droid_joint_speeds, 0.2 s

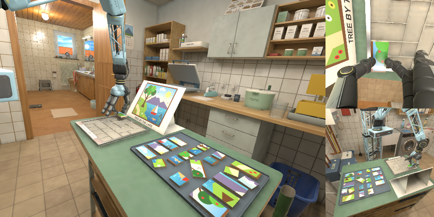R joints 14 53 28 101 -40 36 -128, 726 74 69, 0 0 -100, -97 25 0, 23, tips 0 -23 176, 30 102 174, 0 23 179, -30 102 174. Torso joints 622. Base. Camera 30 -651 363, 84 48 -26, 51 -86 8

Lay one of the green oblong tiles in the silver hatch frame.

[0.00, 0.04, 0.02, -0.06, 0.00, 0.03, -0.04, 0.94, 0.000, 0.000, 0.000, 0.000, 0.000, 0.000, 0.000, 0.000, 0.000, 0.000, 0.000, 0.000, 0.000, 0.000, 0.000, 0.00]
